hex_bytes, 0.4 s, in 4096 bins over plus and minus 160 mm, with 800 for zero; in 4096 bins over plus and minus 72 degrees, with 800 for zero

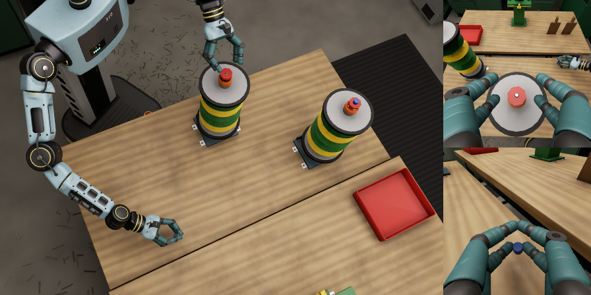R -32 1524 259, 88 44 -18, -20 0 -98, 0, tips 19 -5 131, 19 7 131, -19 15 131, -19 -13 131. L 108 1107 705, 33 68 -65, -89 1 -45, 52, tips 19 34 131, 19 -34 131, -19 -35 131, -19 35 131. Base. Camera 1589, 8 93 36, 100 -8 0

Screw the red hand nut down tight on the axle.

9454948189307FE769FFF8008008008008008008008008008007F18017FE80780A800800800877800800800800800800800800800800800800800800800
